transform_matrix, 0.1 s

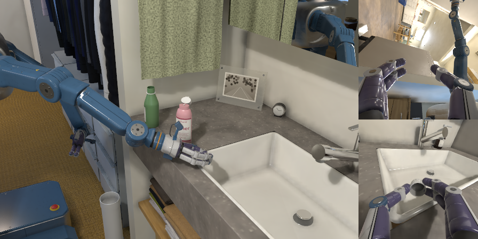R 657 -833 874, 80 -51 -31, -47 -86 21, 23, tips 0 -23 145, 12 16 147, -12 19 145. L 360 -158 631, -37 -91 18, 31 6 95, 51, tips 0 34 145, 12 -33 146, -12 -33 147. Camera 134 -1638 1495, 42 79 -45, 88 -47 0
right matrix: 0.373 -0.467 0.802 0.657 0.026 -0.859 -0.512 -0.833 0.927 0.212 -0.308 0.874; gripper: 0.023; thumb: 0.000 -0.023 0.145; index: 0.012 0.016 0.147; middle: -0.012 0.019 0.145
left matrix: 0.877 0.306 -0.370 0.360 -0.406 0.062 -0.912 -0.158 -0.256 0.950 0.178 0.631; gripper: 0.051; thumb: 0.000 0.034 0.145; index: 0.012 -0.033 0.146; middle: -0.012 -0.033 0.147

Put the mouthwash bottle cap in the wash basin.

right matrix: 0.373 -0.465 0.803 0.657 0.025 -0.860 -0.510 -0.833 0.928 0.210 -0.309 0.874; gripper: 0.009; thumb: 0.000 -0.017 0.143; index: 0.012 0.011 0.145; middle: -0.012 0.014 0.144
left matrix: 0.877 0.307 -0.370 0.360 -0.406 0.062 -0.912 -0.158 -0.257 0.950 0.179 0.631; gripper: 0.050; index: 0.012 -0.034 0.147; middle: -0.012 -0.033 0.146
